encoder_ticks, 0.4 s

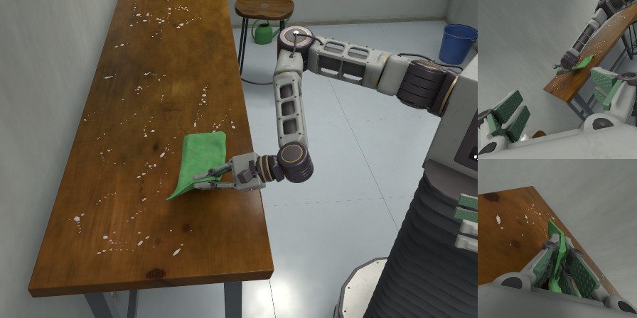R joints 114 82 -124 123 -164 89 65, 569 -549 120, 57 -75 -33, -52 -64 56, 5. L joints 19 25 -19 140 -104 57 -38, 415 -31 243, 25 -97 -7, -91 -21 -37, 112. Torso joints 389. Camera 1063 -24 854, -57 -47 -68, -64 77 0
3340,2986,634,3449,179,3065,2784,5,2262,2336,1834,3642,861,2702,1615,112,389

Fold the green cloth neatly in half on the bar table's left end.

3357,2859,520,3413,181,3103,2758,7,2261,2329,1836,3642,859,2708,1615,112,389
